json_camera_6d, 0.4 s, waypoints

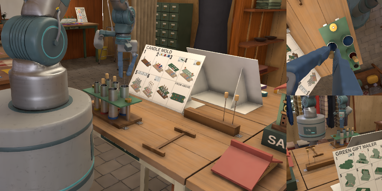R -89 -93 1215, -4 94 33, -100 -2 -7, 14. Base. Camera 522, 3 -94 -33
{"arm": {"position": [-0.089, -0.093, 1.215], "rotation": [0.059, 0.334, -0.941, -0.998, -0.018, -0.068], "gripper": 0.014}, "base": [0.000, 0.000, 0.000]}

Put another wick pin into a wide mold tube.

{"arm": {"position": [-0.090, -0.072, 1.222], "rotation": [0.058, 0.338, -0.939, -0.998, -0.016, -0.068], "gripper": 0.012}, "base": [0.000, 0.000, 0.000]}
